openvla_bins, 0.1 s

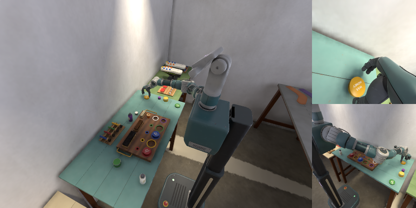R -99 -97 1523, -4 76 64, -74 -46 50, 70, tips 15 4 124, 24 89 126, 6 89 126, -9 40 66, -21 39 60. Base. Camera 1754, 3 -76 -64

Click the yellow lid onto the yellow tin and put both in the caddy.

128 128 128 128 128 128 186 128 128 128 128 128 128 128 128 128 128 128 128 128 128 128 128 128 128
